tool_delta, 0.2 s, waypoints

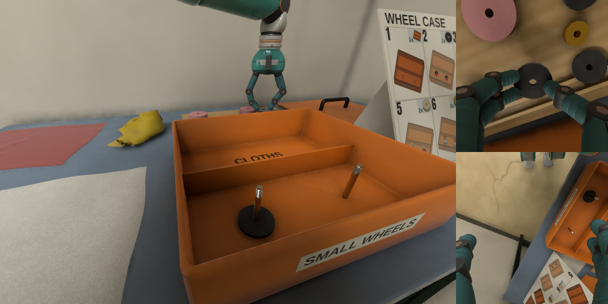R 189 -147 -18, 0 100 0, -71 0 71, 126, tips 0 -75 146, 12 74 147, -12 74 147. L 110 134 523, 0 100 0, 98 0 -18, 27, tips 0 22 145, 12 -22 146, -12 -22 147. Base. Head 45 30. Camera 196, 0 50 87, 100 0 0

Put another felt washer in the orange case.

R500500500 L492502482500500500485t500492497i500506498m500507498 B500500500
